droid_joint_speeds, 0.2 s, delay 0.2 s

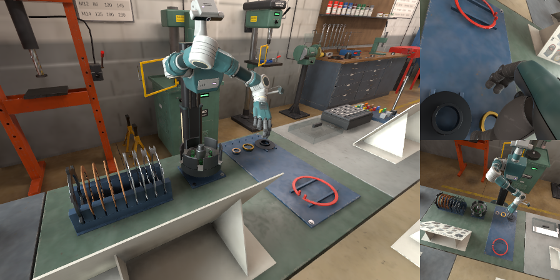R joints 109 3 -116 102 -107 83 -53, 502 88 92, -1 -1 -100, 90 -44 0, 66, tips 15 6 125, 24 87 125, 6 87 125, -10 40 66, -21 39 60. Torso joints 696. Base. Camera 1120 -559 524, -75 44 -49, 50 87 2

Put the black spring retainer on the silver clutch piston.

[-0.02, -0.01, 0.01, -0.01, -0.02, -0.02, -0.01, 0.32, 0.000, 0.000, 0.000, 0.000, 0.000, 0.000, 0.000, 0.000, 0.000, 0.000, 0.000, 0.000, 0.000, 0.000, 0.000, 0.000, 0.000, 0.000, 0.00]
